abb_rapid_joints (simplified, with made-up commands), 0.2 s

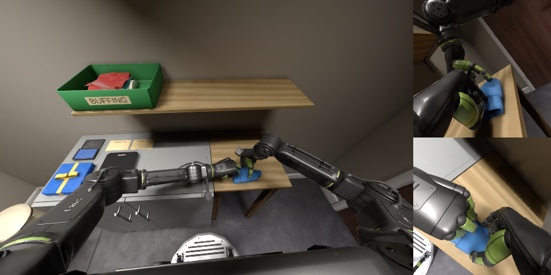R joints 34 50 -51 110 49 -80 42, 409 -219 848, -37 1 -93, 92 12 -36, 39, tips 15 10 124, 15 84 125, 6 43 75, -10 40 66, -22 39 60. L joints 53 15 -98 82 26 6 27, 395 -178 836, 13 -60 -79, -15 78 -61, 0, tips 21 -44 80, 17 -48 125, 6 -43 74, -10 -40 66, -22 -38 60. Torso joints 475. Base. Camera 102 -8 1441, 66 -5 -75, -8 -100 0
T_ROB_R: MoveAbsJ [34.3,49.9,-50.8,110.4,48.6,-79.5,42.1], v10, fine, tool0;
T_ROB_R: g_MoveTo 38.6;
T_ROB_R: Set_thumb [15.0,10.1,124.3];
T_ROB_R: Set_index [15.1,84.0,125.1];
T_ROB_R: Set_middle [6.2,43.3,74.7];
T_ROB_R: Set_ring [-10.0,40.3,65.7];
T_ROB_R: Set_little [-21.5,39.0,59.9];
T_ROB_L: MoveAbsJ [52.5,15.0,-97.9,81.5,25.9,6.0,27.2], v10, fine, tool0;
T_ROB_L: g_MoveTo 0.0;
T_ROB_L: Set_thumb [20.9,-44.0,80.2];
T_ROB_L: Set_index [17.1,-48.0,124.6];
T_ROB_L: Set_middle [6.0,-43.4,74.1];
T_ROB_L: Set_ring [-10.1,-40.3,66.2];
T_ROB_L: Set_little [-21.9,-38.4,60.2];
Set_torso [474.6];
Set_base [0.0,0.0,0.0];

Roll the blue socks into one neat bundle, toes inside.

T_ROB_R: MoveAbsJ [29.8,53.9,-49.6,115.8,43.4,-73.0,44.4], v150, fine, tool0;
T_ROB_R: g_MoveTo 43.6;
T_ROB_R: Set_thumb [15.0,6.1,124.3];
T_ROB_R: Set_index [15.1,88.0,125.1];
T_ROB_R: Set_middle [6.2,43.2,74.7];
T_ROB_R: Set_ring [-10.0,40.2,65.7];
T_ROB_R: Set_little [-21.3,39.0,60.0];
T_ROB_L: Set_thumb [21.3,-44.6,80.8];
T_ROB_L: Set_index [17.0,-48.0,124.9];
T_ROB_L: Set_middle [5.9,-43.7,73.9];
T_ROB_L: Set_ring [-10.1,-40.4,66.5];
T_ROB_L: Set_little [-21.8,-38.4,60.1];
Set_base [0.0,0.1,0.0];
